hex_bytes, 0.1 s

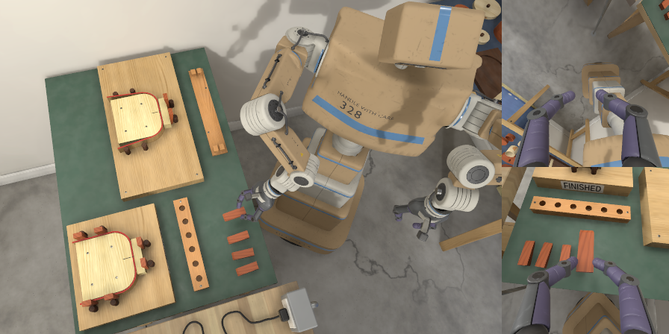R 44 1213 347, -55 81 -21, -36 0 93, 20, tips 0 -19 146, 0 18 146. L 492 994 262, 0 100 0, -92 0 40, 32, tips 0 24 146, 0 -24 147. Base. Camera 1327, 6 92 38, 100 -6 0

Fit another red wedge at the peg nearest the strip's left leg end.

7F47FB7F9800800800F548008008008008008007FE7F4801800800800BE78008008008008008008057EB7F5
